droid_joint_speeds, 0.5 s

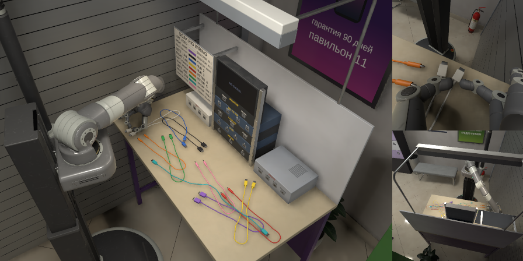R joints -36 96 43 45 -59 107 -98, 299 468 11, -65 -30 -70, -53 84 13, 13, tips 0 -22 158, 30 117 163, 0 14 160, -30 120 161. Torso joints 953. Camera 146 -994 1338, 25 68 -69, 94 -35 0

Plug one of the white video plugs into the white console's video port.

[0.00, 0.00, 0.00, 0.00, 0.00, 0.00, 0.00, 1.00, 0.000, 0.000, 0.000, 0.000, -0.011, 0.009, 0.000, 0.002, 0.001, 0.000, -0.003, 0.003, 0.000]
